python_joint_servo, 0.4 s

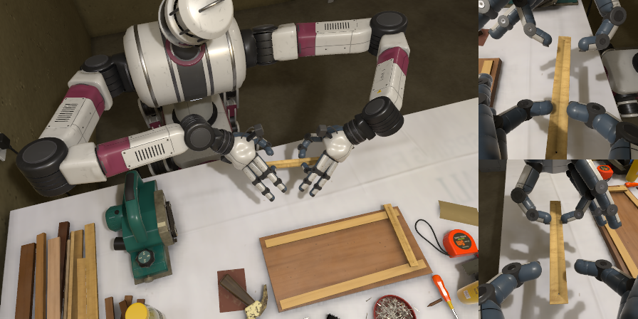R joints 138 23 88 121 72 38 -60, 553 155 132, 20 78 -59, 98 -17 10, 36, tips 0 -28 129, 23 103 129, 0 26 130, -23 103 129. L joints -24 108 -115 111 142 70 -161, 568 227 119, -9 -72 -68, -99 15 -3, 15, tips 0 19 129, 23 -85 142, 0 -14 131, -23 -86 141. Torso joints 23. Camera 973 -46 873, -52 13 -85, 27 96 -2
right.servo_j([2.410, 0.396, 1.534, 2.110, 1.258, 0.670, -1.050])
right.gripper.move(0.036)
right.move_thumb(0.000, -0.028, 0.129)
right.move_index(0.023, 0.103, 0.129)
right.move_middle(0.000, 0.026, 0.130)
right.move_ring(-0.023, 0.103, 0.129)
left.servo_j([-0.420, 1.877, -2.003, 1.932, 2.487, 1.217, -2.810])
left.gripper.move(0.015)
left.move_thumb(0.000, 0.019, 0.129)
left.move_index(0.023, -0.085, 0.142)
left.move_middle(0.000, -0.014, 0.131)
left.move_ring(-0.023, -0.086, 0.141)
torso.move(0.023)

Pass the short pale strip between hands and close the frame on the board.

right.servo_j([2.366, 0.366, 1.509, 2.097, 1.149, 0.658, -1.005])
right.gripper.move(0.022)
right.move_thumb(0.000, -0.022, 0.128)
right.move_index(0.023, 0.099, 0.132)
right.move_middle(0.000, 0.018, 0.129)
right.move_ring(-0.023, 0.099, 0.132)
left.gripper.move(0.001)
left.move_thumb(0.000, 0.015, 0.127)
left.move_middle(0.000, -0.008, 0.128)
